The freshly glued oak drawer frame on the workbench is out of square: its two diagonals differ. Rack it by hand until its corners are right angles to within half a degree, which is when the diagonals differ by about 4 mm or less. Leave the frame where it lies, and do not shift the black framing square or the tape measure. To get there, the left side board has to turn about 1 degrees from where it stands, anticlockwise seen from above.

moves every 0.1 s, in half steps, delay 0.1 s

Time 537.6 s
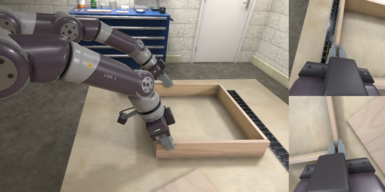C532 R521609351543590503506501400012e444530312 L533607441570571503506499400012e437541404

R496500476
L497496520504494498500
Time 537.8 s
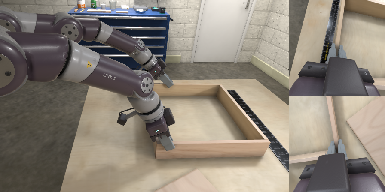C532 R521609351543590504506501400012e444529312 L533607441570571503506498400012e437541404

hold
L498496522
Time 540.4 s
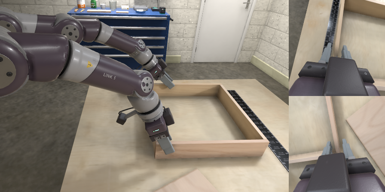C532 R520609351542591502505500400047e444529312 L533607441571571504505500400046e437542404

R489444491500500500509 L487442490500500500510
R481430488 L480428487
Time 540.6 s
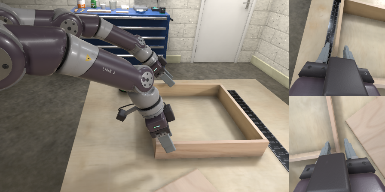C532 R520605350542591502506500400056e444526312 L533602441571570504506500400056e437538404

R471426482500500500510 L469424481500500500509
R461430475 L459430478
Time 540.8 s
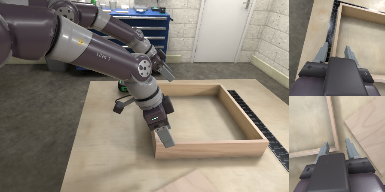C532 R518597349542591503506500400066e442519311 L531594440571570504506500400065e436530403

R460442474500502500505 L457442477500500503505
R464460477 L462460478
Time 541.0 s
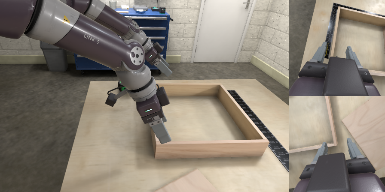C532 R514590346543590503506500400070e439510308 L526587438571570504506500400070e432520401

R477478484499500502500 L474478485
R489492494
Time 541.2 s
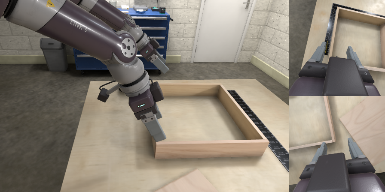C532 R510586344543590502505500400070e436504307 L523583436571570505506500400070e430513399

L497500495
hold
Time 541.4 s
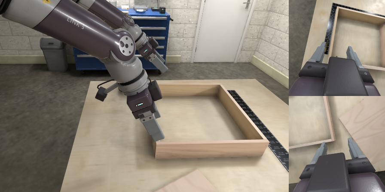C532 R510586344542591502505500400070e435503306 L522583435571571504506500400070e429512399

hold
hold
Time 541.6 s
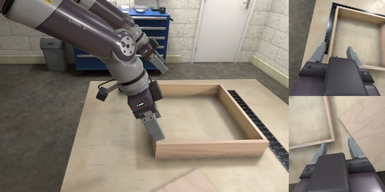C532 R510586344542591502505500400070e435503306 L522583435570571504506500400070e429511399

L497496498
hold
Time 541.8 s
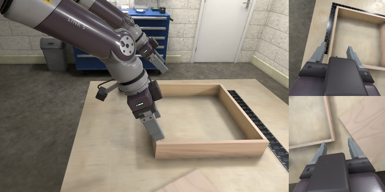C532 R510586344542591502505500400070e435503306 L522583435570571504506500400070e429511399

hold
hold
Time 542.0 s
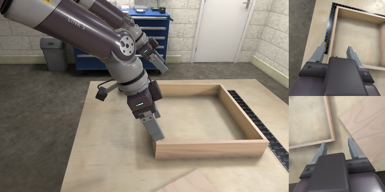C532 R510586344542591502505500400070e435503306 L522583435570571504506500400070e429511399

hold
hold
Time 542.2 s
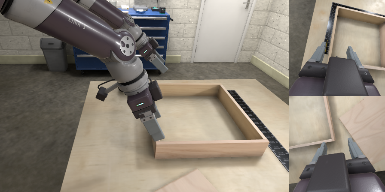C532 R510586344542591502505500400070e435503306 L522583435570571504506500400070e429511399

hold
hold
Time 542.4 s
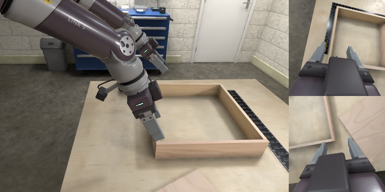C532 R510586344542591502505500400070e435503306 L522583435570571504506500400070e429511399

hold
hold
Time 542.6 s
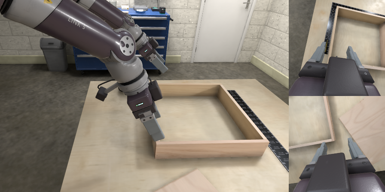C532 R510586344542591502505500400070e435503306 L522583435570571504506500400070e429511399

done
